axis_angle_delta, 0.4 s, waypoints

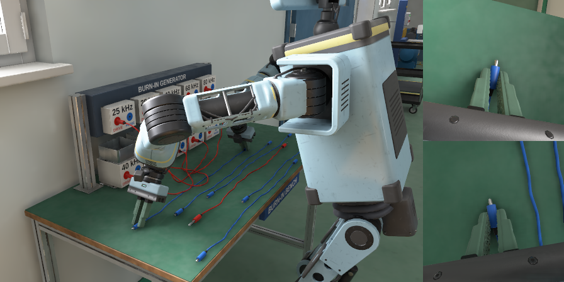R 445 -271 15, 0 -51 -86, -100 0 0, 11. L 443 424 15, 1 50 -86, 100 -2 0, 11. Base. Camera -240 1129 624, 49 -80 -35, -85 -52 0

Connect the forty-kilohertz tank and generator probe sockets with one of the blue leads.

right position: -0.4 0.0 0.2; rotation: 0.32 0.09 0.94 0.7; gripper: 0.0
left position: -0.4 0.0 0.4; rotation: -0.25 0.36 0.90 1.0; gripper: 0.0
base: 0.1 0.0 0.0
